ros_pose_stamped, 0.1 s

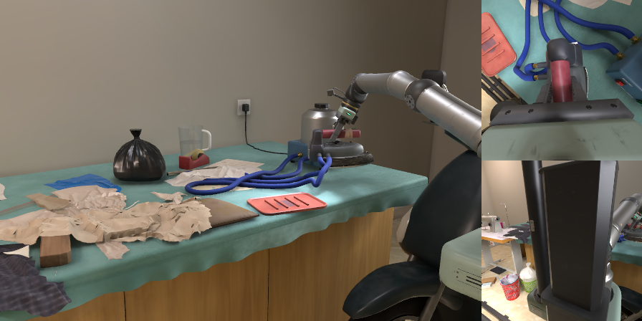R 781 -164 176, 29 32 -90, 74 -67 -1, 34. Base. Camera -353 1120 470, 78 -58 -22, -60 -80 1
pose: {position: {x: 0.7812, y: -0.1639, z: 0.1756}, orientation: {x: -0.892, y: -0.393, z: -0.202, w: 0.093}}
gripper: {position: 0.0344}
base: {forward: 0.0000, left: 0.0000, turn_left: 0.000}

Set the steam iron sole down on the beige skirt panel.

pose: {position: {x: 0.7823, y: -0.1555, z: 0.1906}, orientation: {x: -0.919, y: -0.326, z: -0.208, w: 0.078}}
gripper: {position: 0.0000}
base: {forward: 0.0000, left: 0.0001, turn_left: 0.000}
